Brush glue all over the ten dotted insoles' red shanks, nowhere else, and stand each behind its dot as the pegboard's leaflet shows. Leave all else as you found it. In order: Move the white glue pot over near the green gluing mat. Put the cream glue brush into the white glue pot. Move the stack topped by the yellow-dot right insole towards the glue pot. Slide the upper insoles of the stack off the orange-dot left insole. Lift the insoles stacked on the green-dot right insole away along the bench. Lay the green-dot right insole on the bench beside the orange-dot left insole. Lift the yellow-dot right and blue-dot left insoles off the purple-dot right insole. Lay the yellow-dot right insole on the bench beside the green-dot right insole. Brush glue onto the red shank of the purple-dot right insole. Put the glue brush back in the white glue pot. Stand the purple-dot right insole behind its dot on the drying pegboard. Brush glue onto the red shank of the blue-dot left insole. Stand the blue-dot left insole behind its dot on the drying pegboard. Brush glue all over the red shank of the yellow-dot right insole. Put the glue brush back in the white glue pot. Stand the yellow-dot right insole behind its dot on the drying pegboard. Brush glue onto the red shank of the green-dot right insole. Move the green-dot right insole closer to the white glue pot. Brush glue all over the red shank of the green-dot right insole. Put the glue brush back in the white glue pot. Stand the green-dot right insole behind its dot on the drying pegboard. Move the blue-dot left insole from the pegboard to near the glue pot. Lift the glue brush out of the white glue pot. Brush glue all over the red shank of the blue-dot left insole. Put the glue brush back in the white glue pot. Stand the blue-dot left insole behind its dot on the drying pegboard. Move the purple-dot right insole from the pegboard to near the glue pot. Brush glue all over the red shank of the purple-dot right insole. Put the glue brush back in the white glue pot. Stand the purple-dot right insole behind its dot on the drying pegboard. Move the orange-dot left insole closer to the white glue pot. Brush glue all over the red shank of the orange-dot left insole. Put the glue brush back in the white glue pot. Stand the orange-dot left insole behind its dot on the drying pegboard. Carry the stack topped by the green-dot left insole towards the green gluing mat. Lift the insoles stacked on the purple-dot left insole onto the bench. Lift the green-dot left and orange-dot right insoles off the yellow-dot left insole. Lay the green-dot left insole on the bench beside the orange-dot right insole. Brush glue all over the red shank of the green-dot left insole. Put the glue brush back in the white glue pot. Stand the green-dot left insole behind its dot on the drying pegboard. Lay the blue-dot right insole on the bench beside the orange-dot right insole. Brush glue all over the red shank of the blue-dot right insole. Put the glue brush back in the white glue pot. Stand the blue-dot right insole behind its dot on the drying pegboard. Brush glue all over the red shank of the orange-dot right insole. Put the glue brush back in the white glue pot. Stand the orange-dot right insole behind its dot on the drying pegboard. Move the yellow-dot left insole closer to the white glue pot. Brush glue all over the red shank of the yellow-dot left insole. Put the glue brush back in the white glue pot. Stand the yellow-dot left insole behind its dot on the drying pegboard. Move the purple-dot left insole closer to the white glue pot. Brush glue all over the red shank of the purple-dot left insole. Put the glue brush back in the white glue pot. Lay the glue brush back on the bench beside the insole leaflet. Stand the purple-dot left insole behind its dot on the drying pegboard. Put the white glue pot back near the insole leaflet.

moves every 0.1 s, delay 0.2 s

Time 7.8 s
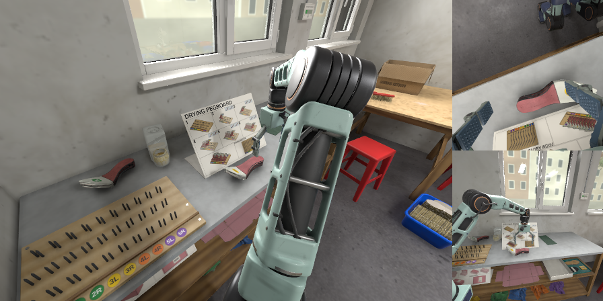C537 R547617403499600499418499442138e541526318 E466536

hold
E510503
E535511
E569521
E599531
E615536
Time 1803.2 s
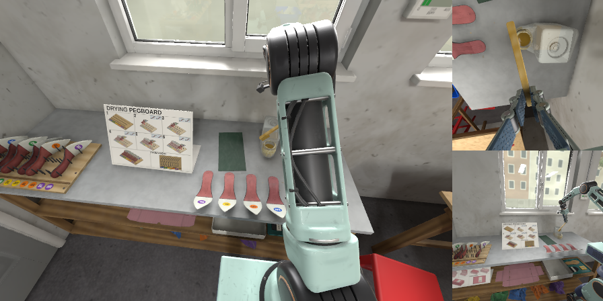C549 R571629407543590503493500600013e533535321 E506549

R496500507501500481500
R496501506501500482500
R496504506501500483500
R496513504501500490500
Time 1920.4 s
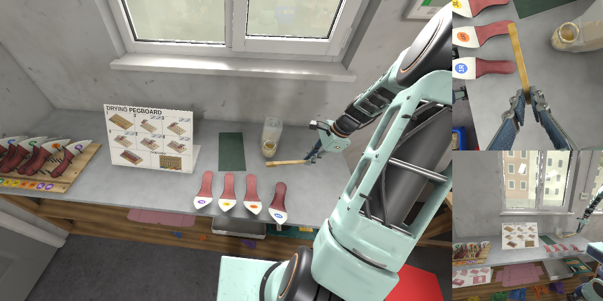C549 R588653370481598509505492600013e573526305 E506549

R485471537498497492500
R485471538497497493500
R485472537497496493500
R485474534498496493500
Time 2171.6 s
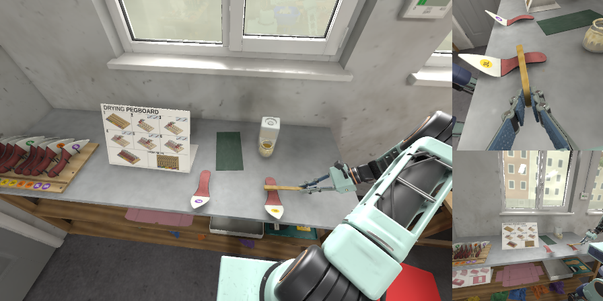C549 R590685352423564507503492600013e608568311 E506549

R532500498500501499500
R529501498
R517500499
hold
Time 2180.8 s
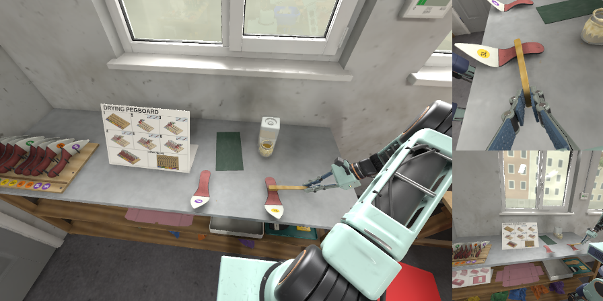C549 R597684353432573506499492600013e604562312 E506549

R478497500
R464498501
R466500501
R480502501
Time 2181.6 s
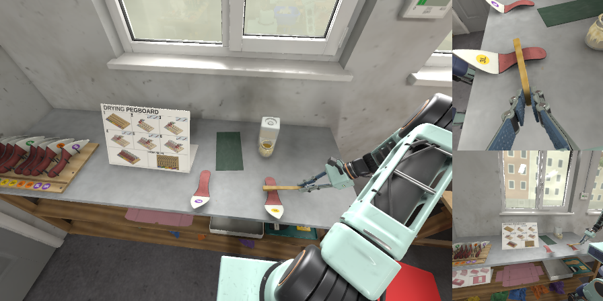C549 R590684353433574506499492600013e602559313 E506549

R531500499
R504498500
R477497500500501499500
R464498501
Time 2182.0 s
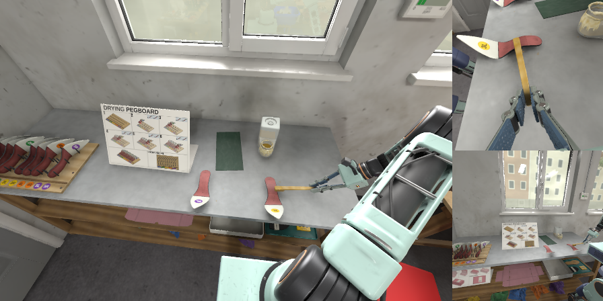C549 R602684353433574506499492600013e606565312 E506549

R466500501
R481502501
R497502500
R515501500500500500500
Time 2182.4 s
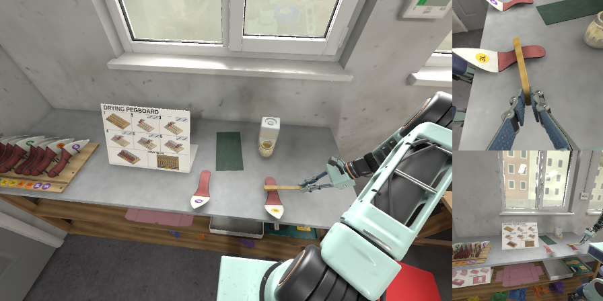C549 R590684353434575506500492600013e602558313 E506549

R528500499500500499500
R534500499
R531500499
R505498500
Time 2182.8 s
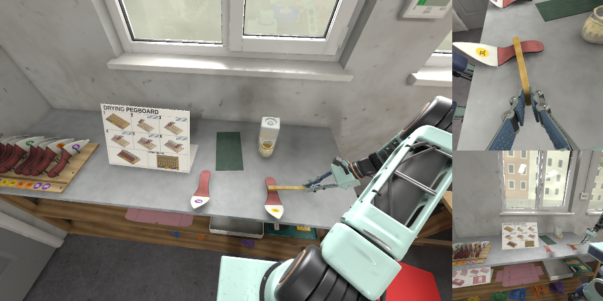C549 R595684353435576506500492600013e603560312 E506549

R477497500
R464498501500500499500
R467500501
R481502501
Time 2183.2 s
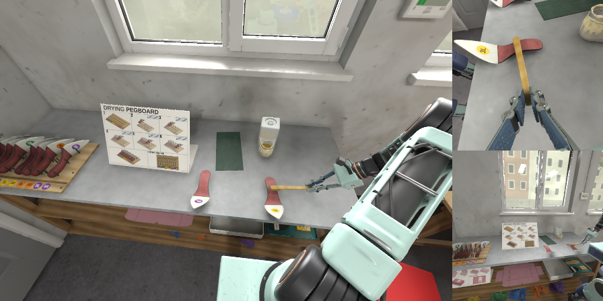C549 R595683353435576506500492600013e604561312 E506549

R497502501500500500500
R515501499
R528500499500500499500
R534500499
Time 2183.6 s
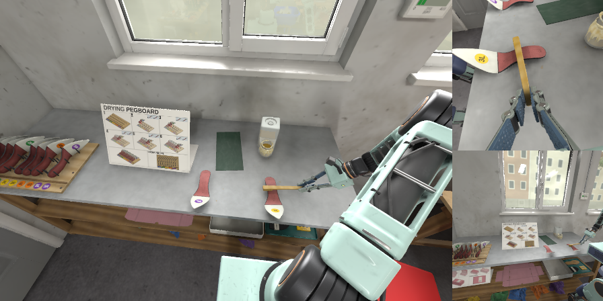C549 R590684353435576506500492600013e601558313 E506549

R530500499
R505498500
R478497501
R464498501500500499500
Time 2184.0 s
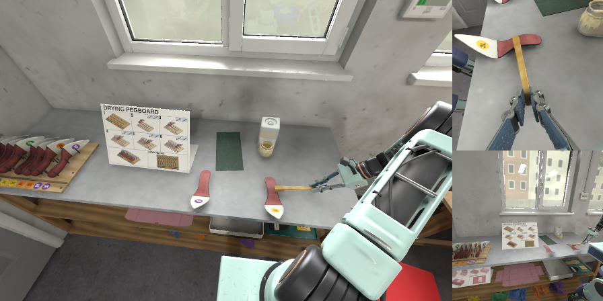C549 R602684353436576506500492600013e605562312 E506549

R466500501
R481502500
R497502500500500500500
R515501500
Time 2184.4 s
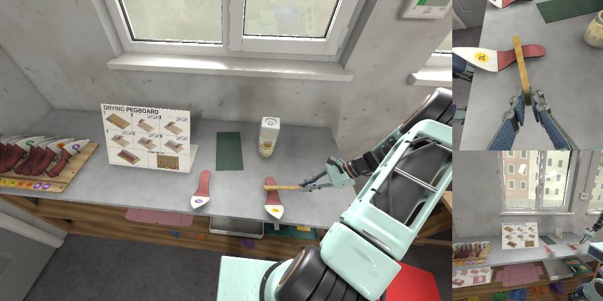C549 R589684353437577506500492600013e600556313 E506549

R528500499500500499500
R534500499
R531500499
R505498499
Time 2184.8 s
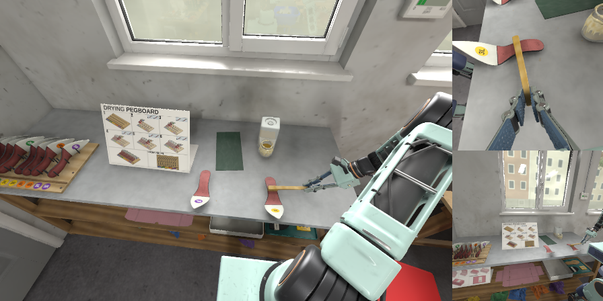C549 R597684353437578506499492600013e602558313 E506549

R477497501
R463498502
R465500501
R482502500500500500500
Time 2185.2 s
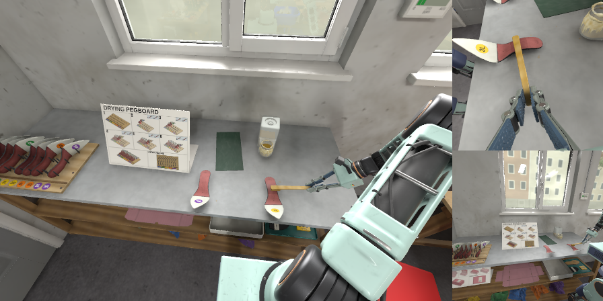C549 R595683353437578506500492600013e603559312 E506549

R498502500500500499500
R515501500
R528500499
R535500499
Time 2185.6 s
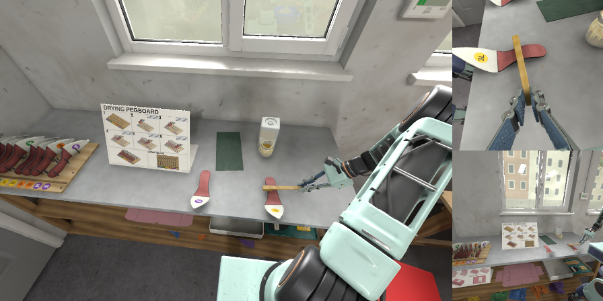C549 R589684353438578506500492600013e599555313 E506549

R530500499
R505498500
R478497500500500499500
R464498501
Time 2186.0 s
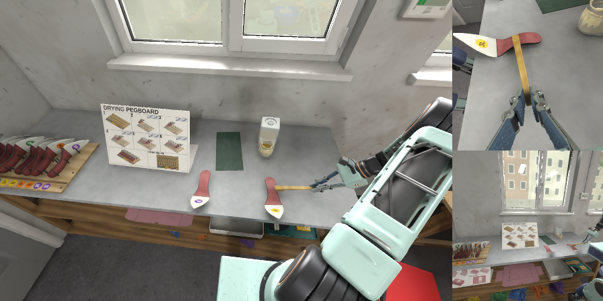C549 R602684353438578506500492600013e603560312 E506549

R465501501
R481502501500500500500
R498502500
R516501500500500500500
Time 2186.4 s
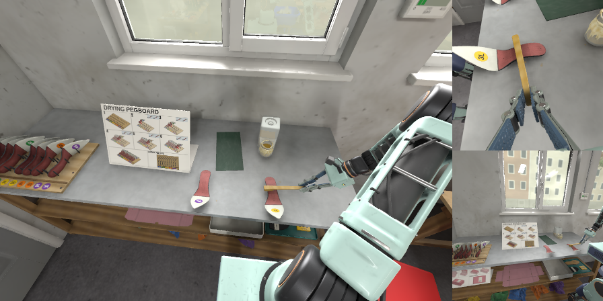C549 R589683353439579506499492600013e599555313 E506549

R528500499
R533500500
R531500499502500499500
R508500486510500499500
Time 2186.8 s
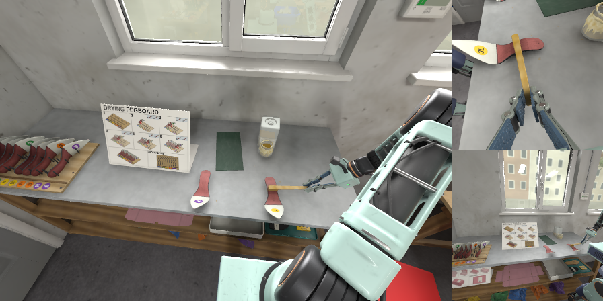C549 R595684353439579506499492600013e601557313 E506549

R487499473517501499500
R485498478513501499500
hold
hold
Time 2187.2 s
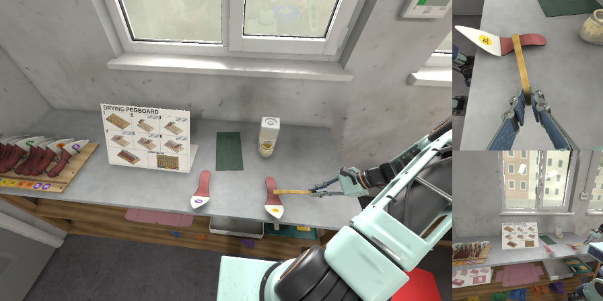C549 R599684346441578520500476597013e607554305 E506549

hold
R490504488496500500500
R480508479492500499500
R475506486494500499500
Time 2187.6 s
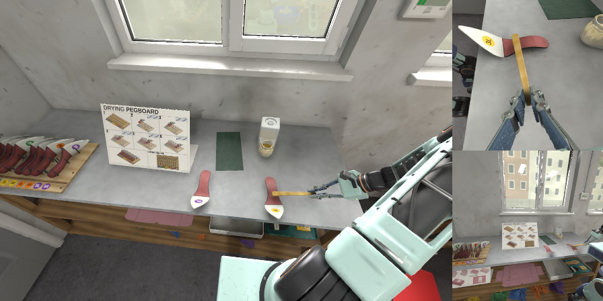C549 R597684345440578520500476597013e608553302 E506549

R476503496
R487502500
R499502500
R511501499500500500500
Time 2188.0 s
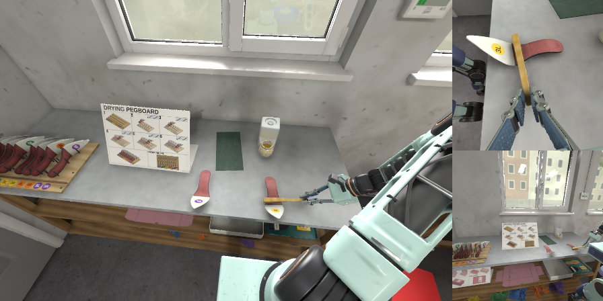C549 R588686340441580514500482598013e604550304 E506549

R520501499500500499500
R524500499
R521500500500501499500
R504498500
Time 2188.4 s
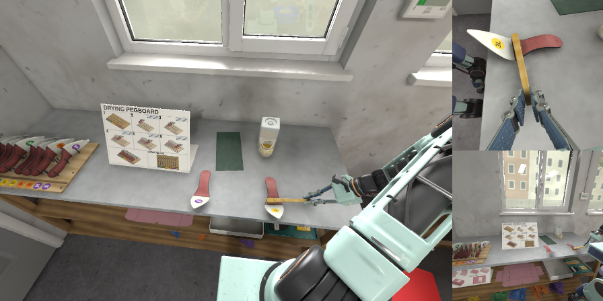C549 R593687340442580514499482598013e605551304 E506549

R485497500
R475498501
R476500501
R486502501
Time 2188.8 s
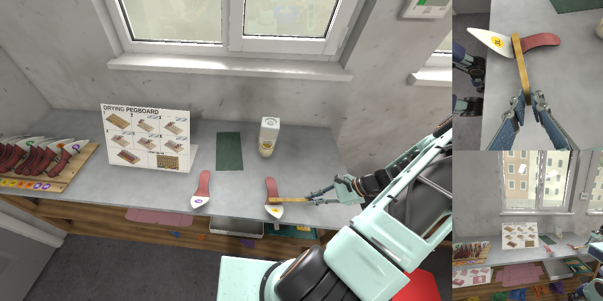C549 R594686340442580514500482598013e605551303 E506549

R499502500500500500500
R511501500
R520501499500500499500
R523500499
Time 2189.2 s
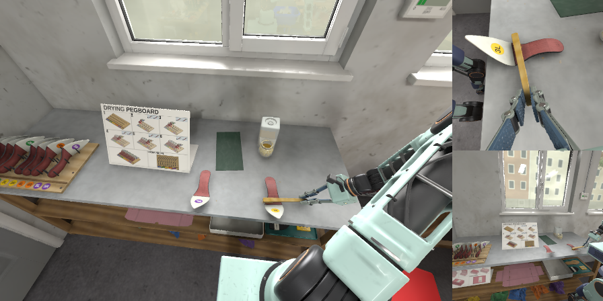C549 R589686340443581514500482598013e604549304 E506549

R521500499500500499500
R504498500
R485497501
R475498501
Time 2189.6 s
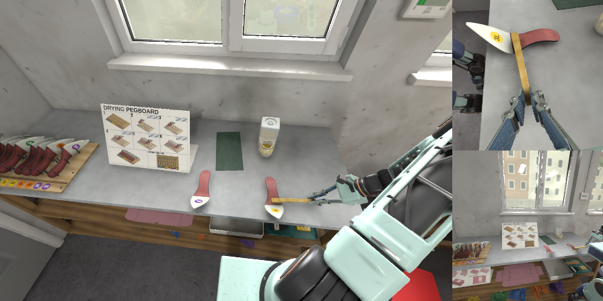C549 R597686340443581514500482598013e605551303 E506549

R475500500
R486502500
R499502501500500500500
R511501500
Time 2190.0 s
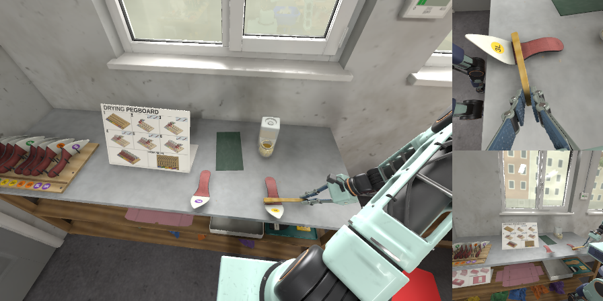C549 R588686340444582514499482598013e603548304 E506549

R520500499
R524500499500500499500
R521500499
R503498500
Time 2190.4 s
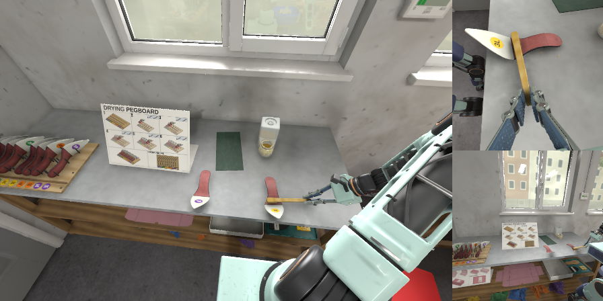C549 R593686340444582514499482598013e604549304 E506549

R484497500
R475498501
R476501501
R487502501500500500500
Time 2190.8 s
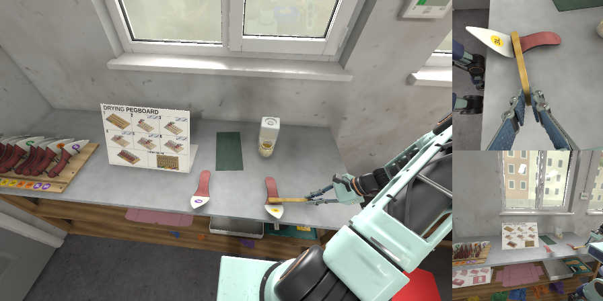C549 R592686340445582514499482598013e604549303 E506549

R499502500
R511501499500500500500
R520500499500501499500
R524500500
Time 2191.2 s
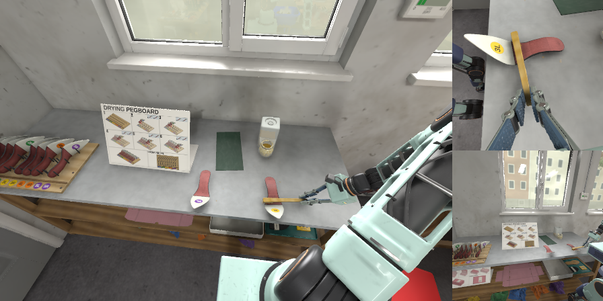C549 R588686340445582514499482598013e602548304 E506549

R521500499500500499500
R504498499
R484497501
R474498502
